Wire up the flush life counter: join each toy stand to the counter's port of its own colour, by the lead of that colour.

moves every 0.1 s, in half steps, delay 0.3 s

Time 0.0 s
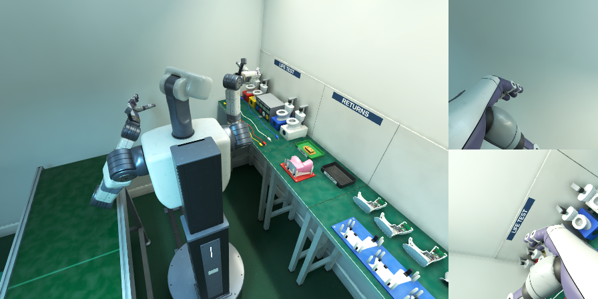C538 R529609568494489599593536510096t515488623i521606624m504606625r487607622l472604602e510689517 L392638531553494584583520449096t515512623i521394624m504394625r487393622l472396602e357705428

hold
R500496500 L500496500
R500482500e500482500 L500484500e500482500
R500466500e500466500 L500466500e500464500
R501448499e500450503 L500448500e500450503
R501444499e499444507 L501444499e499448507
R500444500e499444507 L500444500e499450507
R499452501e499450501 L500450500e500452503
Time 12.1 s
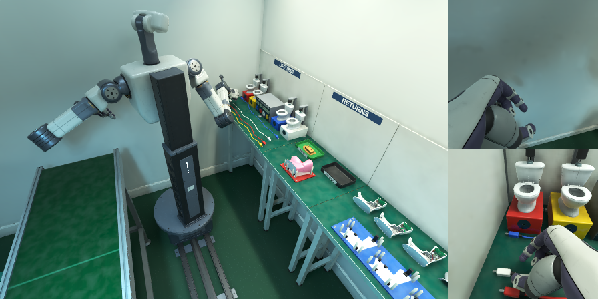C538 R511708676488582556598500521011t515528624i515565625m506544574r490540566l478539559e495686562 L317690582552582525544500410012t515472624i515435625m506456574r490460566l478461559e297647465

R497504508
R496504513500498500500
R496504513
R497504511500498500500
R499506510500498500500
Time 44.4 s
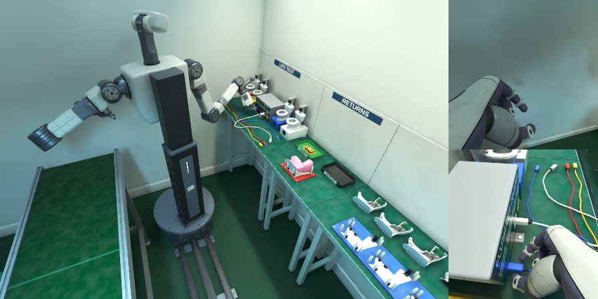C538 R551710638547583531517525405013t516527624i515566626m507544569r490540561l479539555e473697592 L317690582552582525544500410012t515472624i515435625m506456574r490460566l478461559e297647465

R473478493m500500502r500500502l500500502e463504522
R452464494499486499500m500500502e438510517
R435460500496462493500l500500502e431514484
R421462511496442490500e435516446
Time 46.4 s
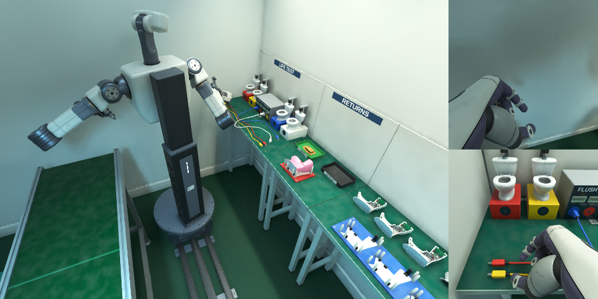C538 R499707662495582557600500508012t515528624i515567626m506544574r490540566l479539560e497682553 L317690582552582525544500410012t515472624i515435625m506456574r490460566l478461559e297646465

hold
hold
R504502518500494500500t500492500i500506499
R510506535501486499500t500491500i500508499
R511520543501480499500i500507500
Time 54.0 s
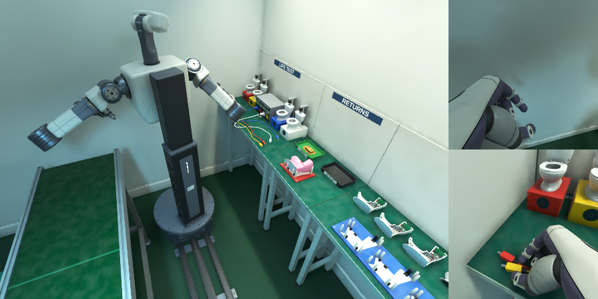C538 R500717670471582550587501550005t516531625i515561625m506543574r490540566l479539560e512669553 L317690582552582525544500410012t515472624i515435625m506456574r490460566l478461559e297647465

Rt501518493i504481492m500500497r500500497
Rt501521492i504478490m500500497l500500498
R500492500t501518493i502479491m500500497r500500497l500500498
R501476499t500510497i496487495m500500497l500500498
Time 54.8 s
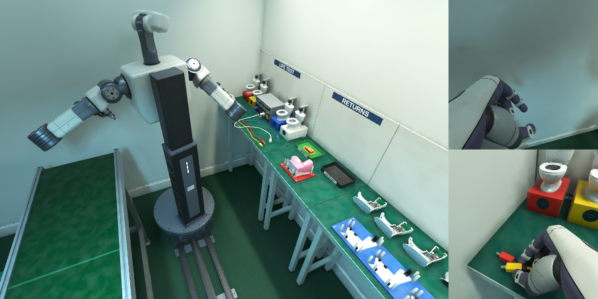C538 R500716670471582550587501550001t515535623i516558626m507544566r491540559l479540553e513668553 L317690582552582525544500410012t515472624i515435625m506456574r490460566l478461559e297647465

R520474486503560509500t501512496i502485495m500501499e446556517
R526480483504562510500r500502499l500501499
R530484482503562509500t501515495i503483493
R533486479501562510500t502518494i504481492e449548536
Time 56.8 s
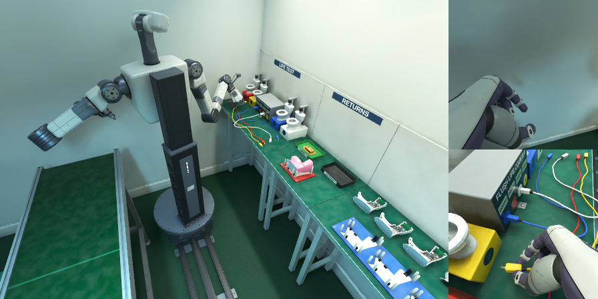C538 R533709657545579541536526410002t514534624i516556626m507545563r490543556l478542551e472697591 L317690582552582525544500410012t515472624i515435625m506456574r490460566l478461559e297647465

R504498501499508501500e489498525
R510498504497518506500e477494551
R513498507497524508500e471490568
R513498507497524508500e474486568
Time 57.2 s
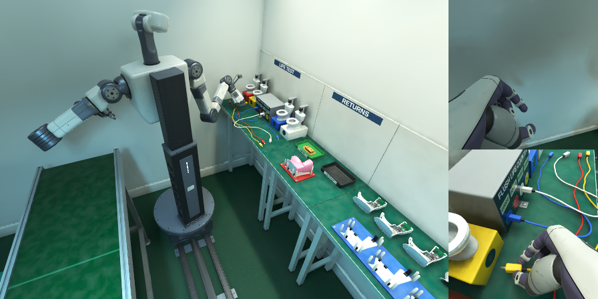C538 R535711657545579541536526410002t514533624i516556625m507545563r490543556l478542551e470697592 L317690582552582525544500410012t515472624i515435625m506456574r490460566l478461559e297647465

R514498506497524506500e475484566
R513498504497522506500t499512496e478482563
R511498506499514504500e483486548
R510498504e488490531
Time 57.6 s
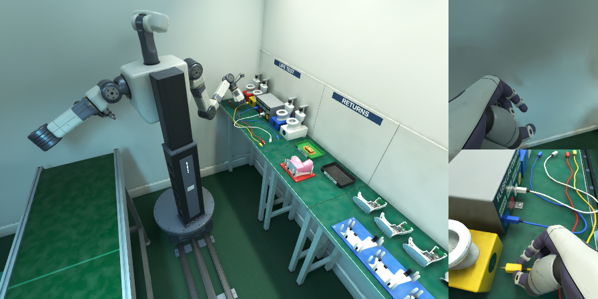C538 R537711658547582534523526406002t514533624i516556625m507545563r490543556l478542551e466696603 L317690582552582525544500410012t515472624i515435625m506456574r490460566l478461559e297647465

R508500503e490494518
R507500501e490494515
R506500503e490494515
R507500501e490494515
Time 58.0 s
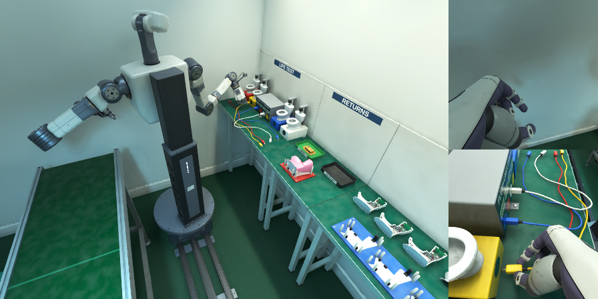C538 R539710659547584528512525404002t512533624i516556625m507545563r490543556l478542551e462693612 L317690582552582525544500410012t515472624i515435625m506456574r490460566l478461559e297647465

R507500504500502500500e490492518
R508500503500504500500e493490521
R508500506499506501500t504512497e494488525
R508502506499508501500t506514496i503485494e494488525
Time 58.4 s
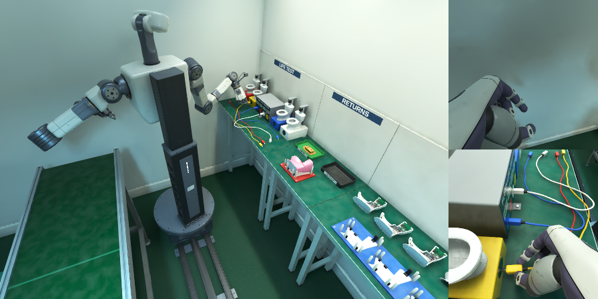C538 R540710659547584528512525404002t512533624i516556625m507545563r490543556l478542551e460692615 L317690582552582525544500410012t515472624i515435625m506456574r490460566l478461559e297647465

Rt506517495i503483493e498490518
Rt507519494i504480491
Rt508522492i504478490
Rt508519494i504481492
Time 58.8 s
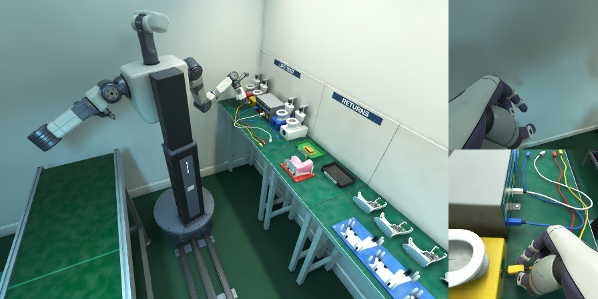C538 R541710660547584526509524403001t510534623i516556625m507545563r490543556l478542551e458690619 L316690582552582525544500410012t515472624i515435625m506456574r490460566l478461559e297647465

Rt507517495i503483493
Rt507514496i503486495
Rt507517494i503483493
Rt506512497i502487496
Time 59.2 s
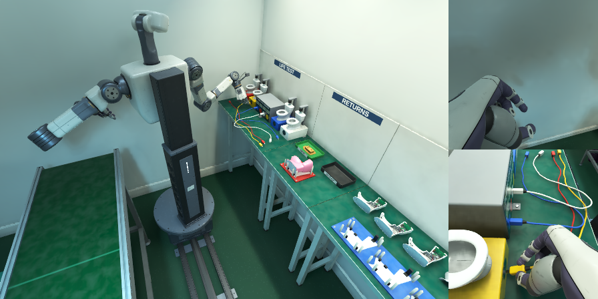C538 R542710660548584525508524403001t510534623i516555625m507545563r490543556l478542551e458689620 L317690582552582525544500410012t515472624i515435625m506456574r490460566l478461559e297647465

Rt505514496i502485494
Rt505512497i502487495
Rt505513497i503486495
Ri502487495
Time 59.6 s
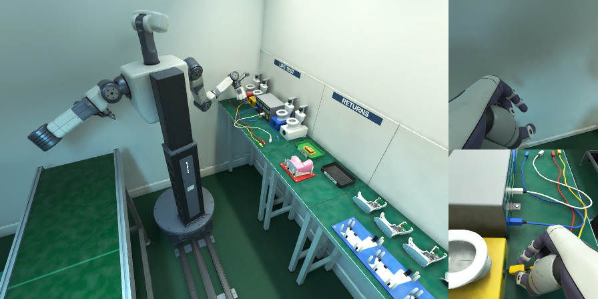C538 R542710660548584525508524403001t511534624i516556626m507545563r490543556l478542551e458689620 L317690582552582525544500410012t515472624i515435625m506456574r490460566l478461559e297647465

R497500497500498500500t504515496i502486495
R487500493501494499500t505517494i503482493e477506491
R479500490500492497500t504514496i502486495e463508491
R473500490500494497500e459506495
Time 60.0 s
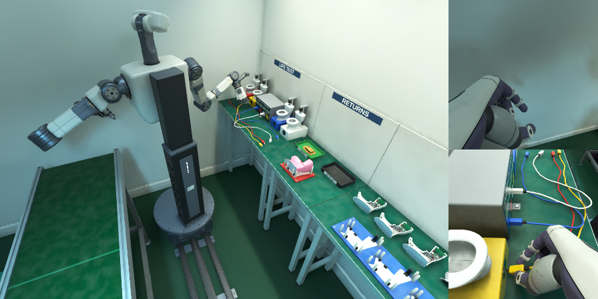C538 R542710660548584525508524403001t512534624i517556626m507545563r490543556l478542551e458689620 L317690582552582525544500410012t515472624i515435625m506456574r490460566l478461559e297647465

R472500491t504513496e463504497
R473502490
R480500491
hold
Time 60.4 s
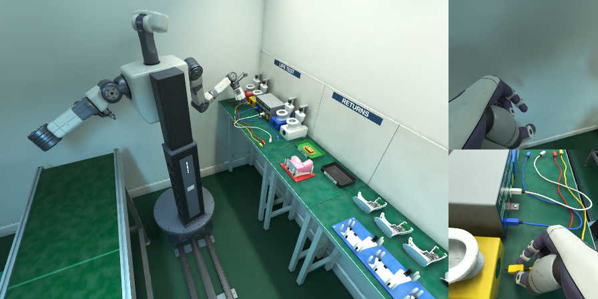C538 R539710658548584527512525404001t512534624i516556626m507545563r490543556l478542551e453690619 L317690582552582525544500410012t515472624i515435625m506456574r490460566l478461559e297647465

hold
hold
hold
hold
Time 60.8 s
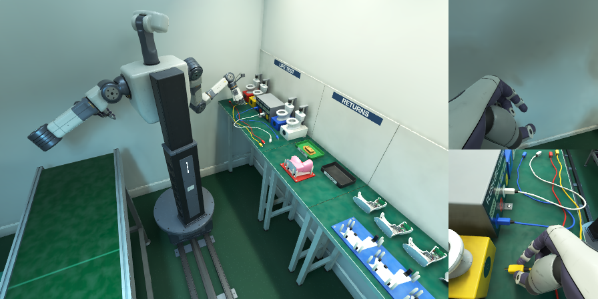C538 R535710657548583527512525404002t512534624i516556626m507545563r490543556l478542551e449691618 L317690582552582525544500410012t515472624i515435625m506456574r490460566l478461559e297647465

R508500503500506503500
R517500506499510504500e508482531
R524500510499514504500e510474544
R524502510499514504500e511474543
R520500509e514482528
R516498504
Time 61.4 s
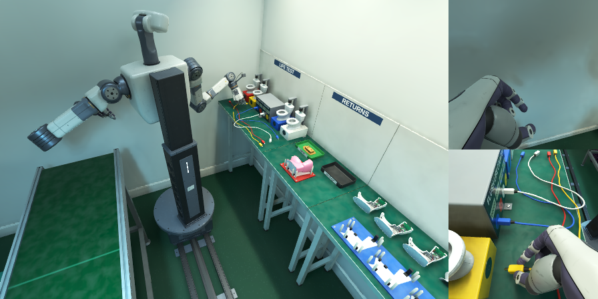C538 R536710657548584526509524403002t512534624i516556626m507545563r490543556l478542551e450690620 L317690582552582525544500410012t515472624i515435625m506456574r490460566l478461559e297647465

R511498503
R508500503
R506500503
R506500503
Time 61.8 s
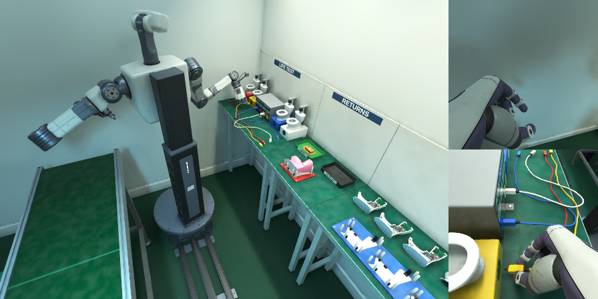C538 R540710659547585522502524403002t512534624i516556626m507545563r490543556l478542551e452686627 L317690582552582525544500410012t515472624i515435625m506456574r490460566l478461559e297647465

R507500501500502500500
R508500503
R507500504501504501500
R507500504501506501500
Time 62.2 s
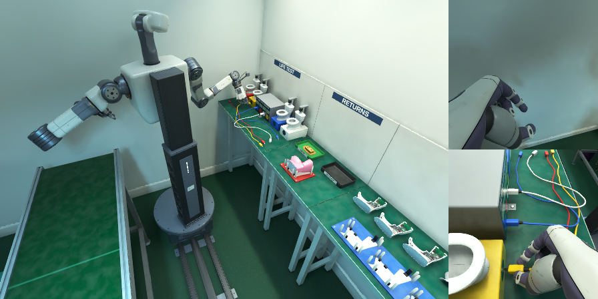C538 R541710659547585522502524403002t512534624i516556626m507545563r490543556l478542551e453685627 L317690582552582525544500410012t515472624i515435625m506456574r490460566l478461559e297647465

Rt504517495i503483494
R506502503t505519493i504481492
Rt504514496i502486495
hold
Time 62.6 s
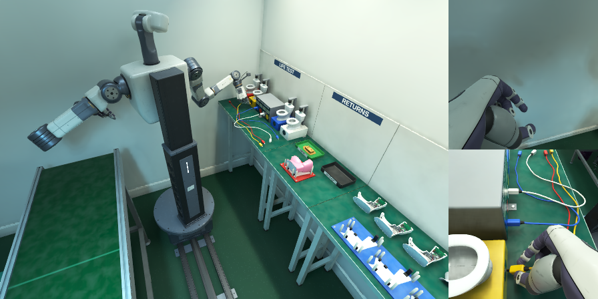C538 R542710660547585521500524403001t512534624i516556626m507545563r490543556l478542551e455684628 L317690582552582525544500410012t515472624i515435625m506456574r490460566l478461559e297647465

Ri496487495
R500500500
hold
hold
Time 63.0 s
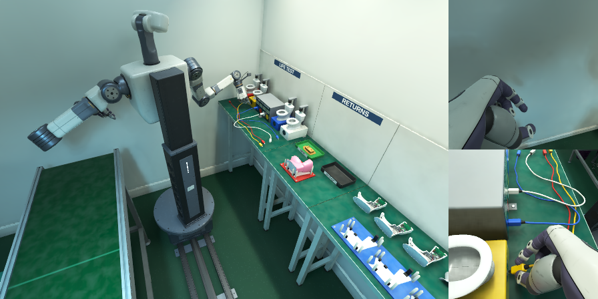C538 R543710660548585521499524403001t510534624i517556626m507545563r490543556l478542551e455684629 L317690582552582525544500410012t515472624i515435625m506456574r490460566l478461559e297647465

R492500497500498500500
R482500493499494499500
R473500490499494499500
R472500488e466506491
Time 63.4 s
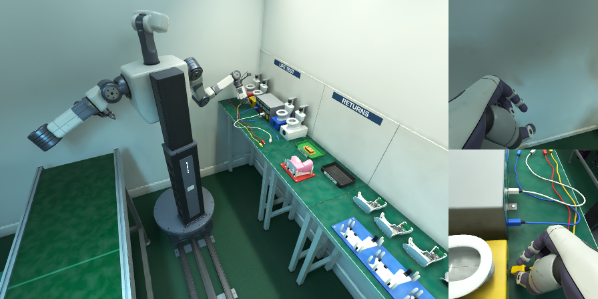C538 R543710660548585521499524403001t511534624i516556626m507545563r490543556l478542551e455684629 L317690582552582525544500410012t515472624i515435625m506456574r490460566l478461559e297647465

R475500489e465498501
R476500490e462496504
R483500494500500500500e475498503
Re487498501
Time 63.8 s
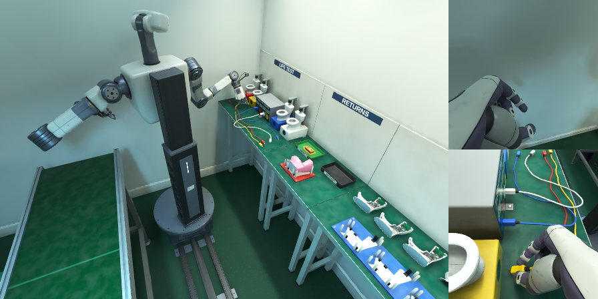C538 R539710659548585522502524403001t511534624i516556626m507545563r490543556l478542551e451686627 L317690582552582525544500410012t515472624i515435625m506456574r490460566l478461559e297647465

R499500499
hold
hold
R496498499499492499500
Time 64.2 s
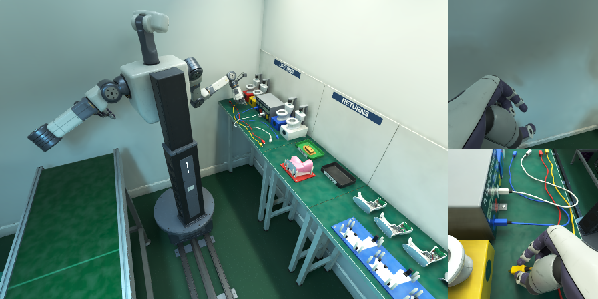C538 R536710657547585522502524403001t511534624i516556626m507545563r490543556l478542551e446685627 L317690582552582525544500410012t515472624i515435625m506456574r490460566l478461559e297647465

R489496497499482496500
R480492500499472496500
R475490503499466493500
R473492510497462491500
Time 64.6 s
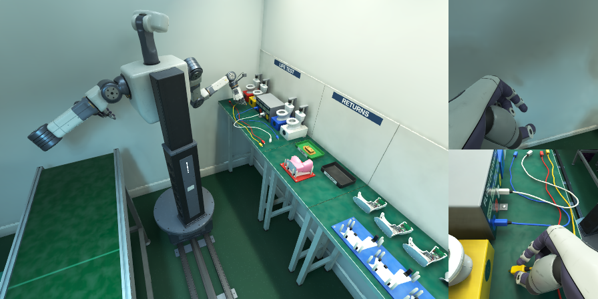C538 R535710657547585523505524403001t511534624i516556626m507545563r490543556l478542551e445685627 L317690582552582525544500410012t515472624i515435625m506456574r490460566l478461559e297647465

R474494514496460493500
R474494520496460493500
R476496524499460493500
R476498527499462493500
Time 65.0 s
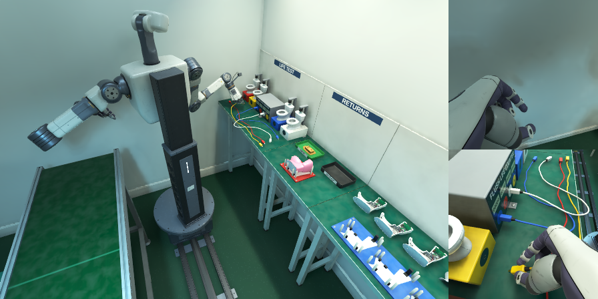C538 R530709658545583533528522406001t511534624i516556626m507545563r490543556l478542551e440689619 L317690582552582525544500410012t515472624i515435625m506456574r490460566l478461559e297647465

R477500528499462493500
R480502528496462493500
R481502530497460491500e506518458
R483504528497460491500e523522449
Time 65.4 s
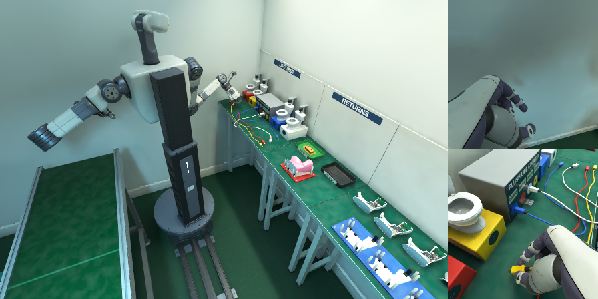C538 R525708663539582542552518417001t511534624i516556626m507545563r490543556l478542551e436692612 L317690582552582525544500410012t515472624i515435625m506456574r490460566l478461559e297647465

R484506527497460491500e536524442
R486506525497462494500e533518448
R487508524497462494500e529514455
R489508523499460493500e537514449
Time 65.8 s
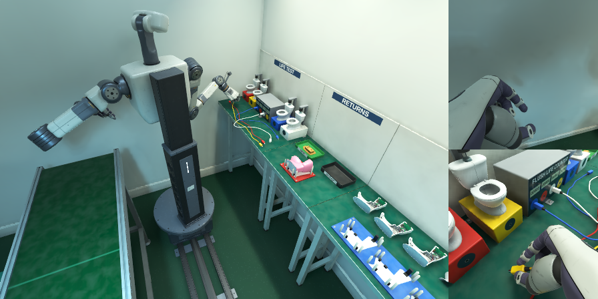C538 R521708669531581549573513433001t511534624i516556626m507545563r490543556l478542551e437695604 L317690582552582525544500410012t515472624i515435625m506456574r490460566l478461559e297647465

R491512520497460491500e551514441
R494512517497460491500e553510442
R497512514497460494500t505517494i503482493e544506451
R497512511497460494500t505514496i503485495e537504455
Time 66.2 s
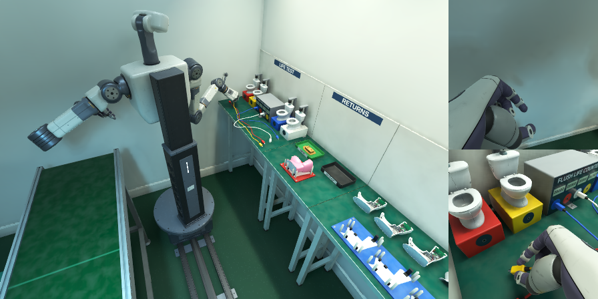C538 R519710674521581555589508454001t511534624i516556626m507545563r490543556l478542551e443699594 L317690582552582525544500410012t515472624i515435625m506456574r490460566l478461559e297647465

R497514508499462493500e537502455
R497516506499470493500
R499518504499478496500t504515496i501485494
R500518503
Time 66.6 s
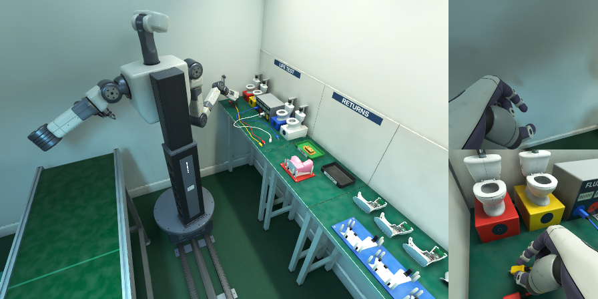C538 R517713677510582557598503479001t511534624i517556626m507545563r490543556l478542551e453700584 L317690582552582525544500410012t515472624i515435625m506456574r490460566l478461559e297647465

R500518503500496500500
Rt505518494i503482493
R500510503t504516495i503485494
Rt504515496
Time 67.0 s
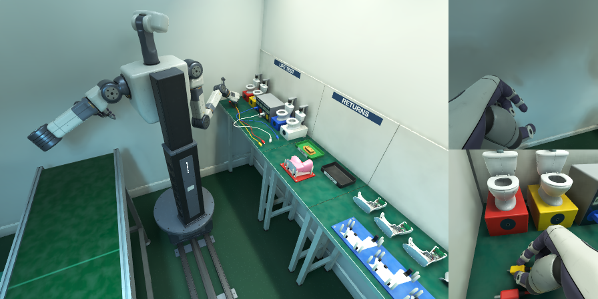C538 R517715677505582558600500492001t512534624i516556626m507545563r490543556l478542551e457700578 L317690582552582525544500410012t515472624i515435625m506456574r490460566l478461559e297647465

hold
Ri501485495
hold
hold
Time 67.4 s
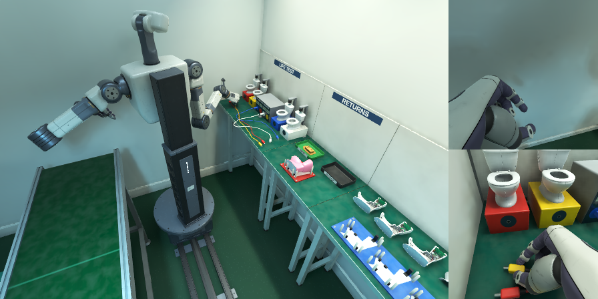C538 R517717678505582558600500492002t513533625i517555626m507545563r490543556l478542551e457700578 L317690582552582525544500410012t515472624i515435625m506456574r490460566l478461559e297647465

hold
Rt501508498i501492498
Rt500501500i500501500
Rt500498500i500502500
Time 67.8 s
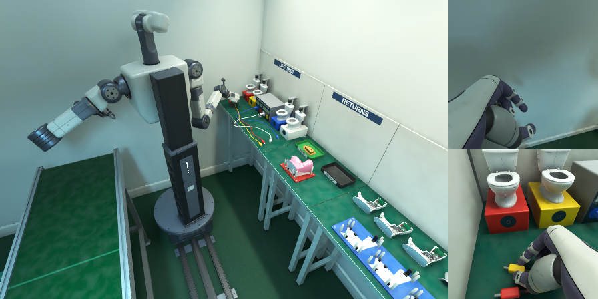C538 R517717678505582558600500492002t513533625i516556626m507545563r490543556l478542551e457700578 L317690582552582525544500410012t515472624i515435625m506456574r490460566l478461559e297647465

Rt500496500i499504500
Rt501491499i499511499m500500502r500499502l500499501
Rm500497504r500497503l501498505
Rt502495499i500506499m500500505r500498506l500499504
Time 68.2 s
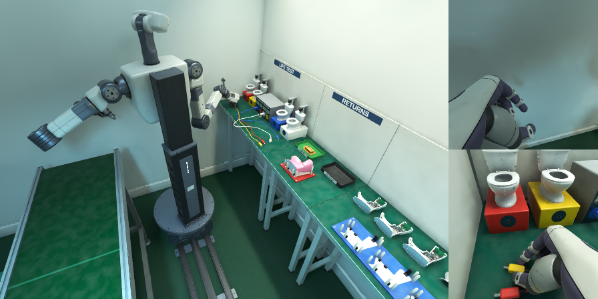C538 R517717678505582558600500492005t513531625i516558627m507545563r490543556l478542551e457700578 L317690582552582525544500410012t515472624i515435625m506456574r490460566l478461559e297647465

Rt501500500i500501500m500498505r500499504l501498504
Ri500499500m499500507l500499504
Rt500503500r500500502l501499504
R500492494t500503500m500501504r500500502l500500503
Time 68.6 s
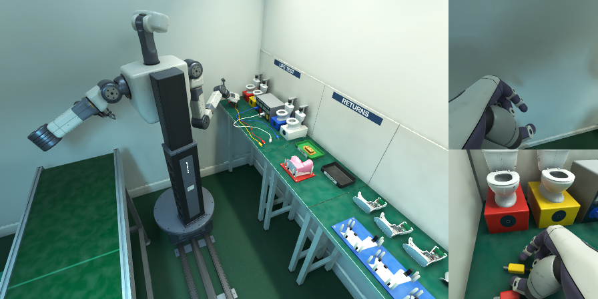C538 R517717678505582557600500492016t515524624i515567626m507544567r490540561l478540555e457700578 L317690582552582525544500410012t515472624i515435625m506456574r490460566l478461559e297647465

R499480484r500500502
R497470475r500500502
R497466469r500500502
R497468472e510498482
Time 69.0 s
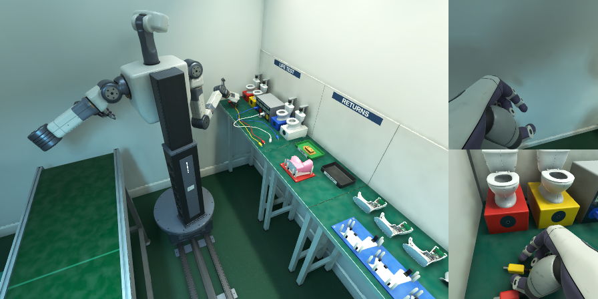C538 R517716677505582558600500492013t515527624i515567626m506543574r490540563l479539559e457700578 L317690582552582525544500410012t515472624i515435625m506456574r490460566l478461559e297647465

R499476479499500501500e519498482
R497484489e518498487
Re511498494
hold
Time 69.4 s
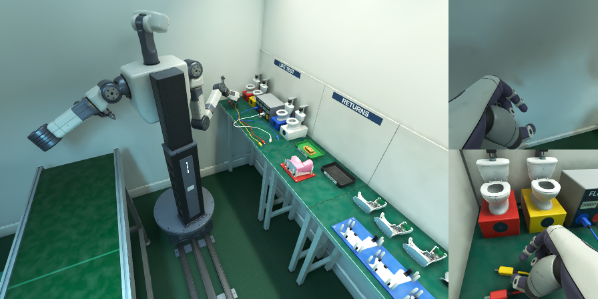C538 R516710672505582557600500492012t515527624i515567626m507543574r490540565l478539559e457700575 L317690582552582525544500410012t515472624i515435625m506456574r490460566l478461559e297647465

hold
R504504516500490500500
R508510531500478500500
R511522534500470500500
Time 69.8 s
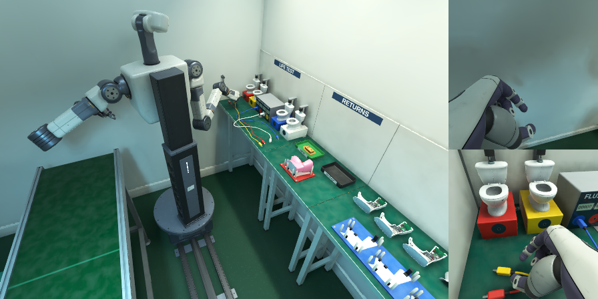C538 R516709671504582557600500492012t515527624i515567626m507543574r490540566l478539559e459700573 L317690582552582525544500410012t515472624i515435625m506456574r490460566l478461559e297647465

R510534527500470500500
R504538516501480499500
R501532507
R499524501
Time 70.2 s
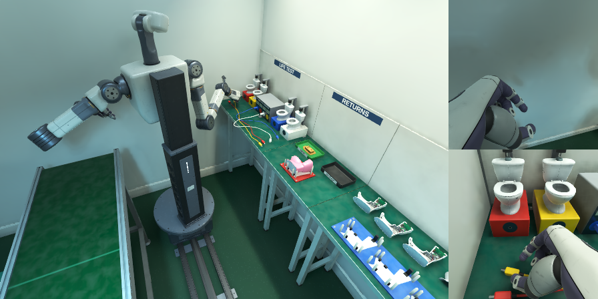C538 R517711676496582557600500506012t515527624i515567626m507543574r490540566l478539559e465699573 L317690582552582525544500410012t515472624i515435625m506456574r490460566l478461559e297647465

R500514500
R500506500
hold
hold
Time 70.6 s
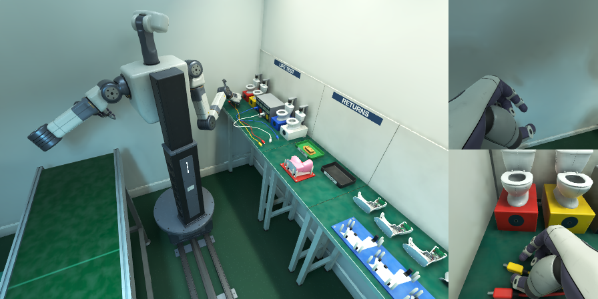C538 R517717677493582557599500512012t515527624i515567626m507543574r490540566l478539559e467699571 L317690582552582525544500410012t515472624i515435625m506456574r490460566l478461559e297647465

hold
R500502500t499505500i500494500
hold
Rt499505500i500493500
Rt499506500i501493500
Rt499506500i501493500
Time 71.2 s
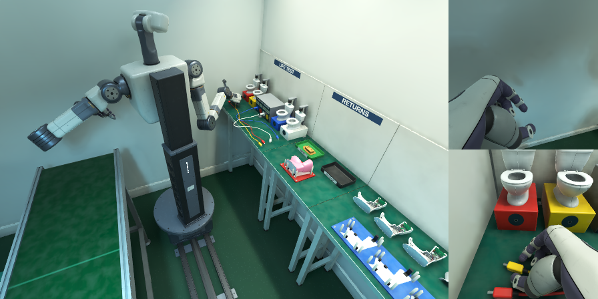C538 R517717677493582557599500512009t516529625i515564626m507543574r490540566l478539559e467699571 L317690582552582525544500410012t515472624i515435625m506456574r490460566l478461559e297647465

Rt499506499i501493499
Rt500511496i502489496m500500499l501500499
Rt501521492i504480491m500500497r500500497l501500497
Rt502529487i505474486
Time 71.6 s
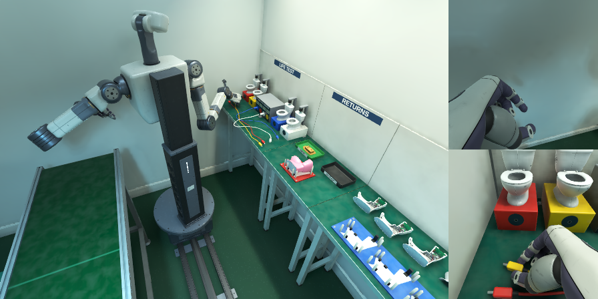C538 R517717677493582557599500512003t516532626i516557627m507543574r490540566l478539559e467699571 L317690582552582525544500410012t515472624i515435625m506456574r490460566l478461559e297647465

Rt502528488m500500497r500500497l501500497
R500500500i500473486m500500497r500500497l501500498
R501488499t505527489i503473487m500500497l500500498
R501474499500502500500m500500497r500500497l500500498e511498503
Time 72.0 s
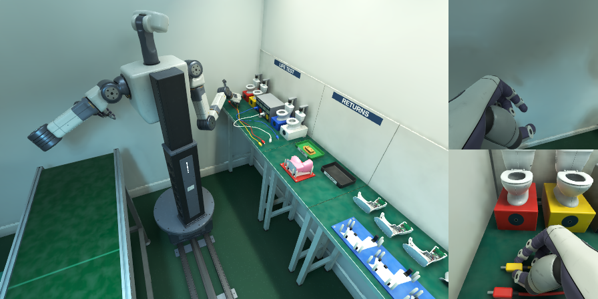C538 R517717677493582557599500512000t515535624i520556626m507543571r490540563l479539557e467699571 L317690582552582525544500410012t515472624i515435625m506456574r490460566l478461559e297647465

R503462494501512501500t504520493i503479491m500500497l500500498
R501462490501526504500t504512496i502486495m500500497r500501497l500501498
R504466484504538507500m500500497l500501498
R506470480506548509500t504514496i498484494m500500497
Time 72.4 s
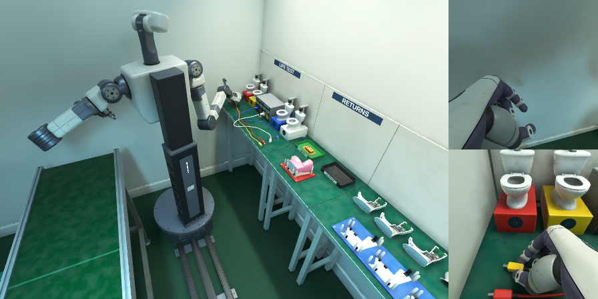C538 R518714677494582557599500511000t515535624i517556626m507544568r491540560l479539554e467698571 L317690582552582525544500410012t515472624i515435625m506456574r490460566l478461559e297647465

R509476475506552509500t503513496i501486495m500501498r499501499l500501499
R510478470504554510500t502516495i503484494e450502549
R514484466506554511500t502519493i503482492r499501499l500501499e459500546
R517488463506556511500t503522492i504479491r500501499l500501499e463498545
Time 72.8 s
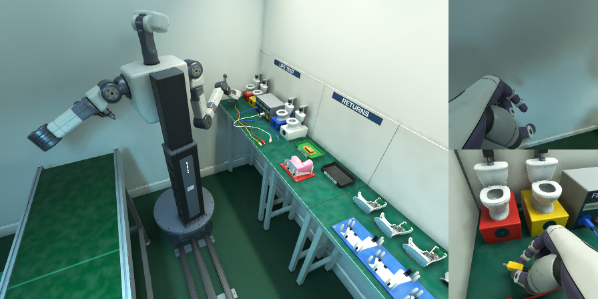C538 R519708674505580560599505485001t517534625i516556626m507544564r491541557l479540552e460700577 L317690582552582525544500410012t515472624i515435625m506456574r490460566l478461559e297647465

R519496462504554510500t503524491i505477490
R520498463506554509500t503527489i505474488r500501499
R521502465506554509500t502524490i504476489
R526506466506554509500t502521492i504479491m500501499
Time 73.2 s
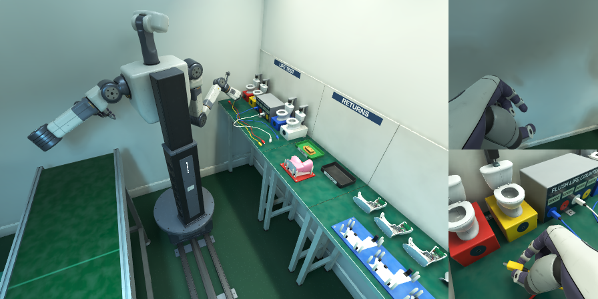C538 R523705667521579558586513451001t517534625i516556626m507545563r490542556l478542551e451700586 L317690582552582525544500410012t515472624i515435625m506456574r490460566l478461559e297647465

R527510470504554510500t502518494i503481492e494488554
R527514476504552510500t501512496i501486495e502488554
R524514485504546510500
R520516492504536507500t501513496
